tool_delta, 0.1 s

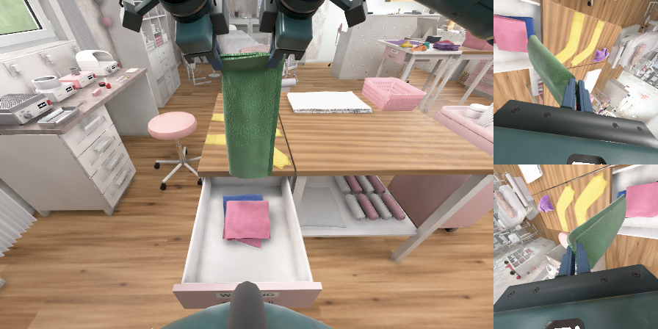R 53 91 436, -13 74 66, 1 67 -75, 5. L -59 94 431, 16 74 66, -1 -66 75, 5. Base. Head 0 40. Camera 1280, 0 64 77, 100 0 0

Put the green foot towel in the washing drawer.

R500504500499500500495 L500496501501500500496 B500500500
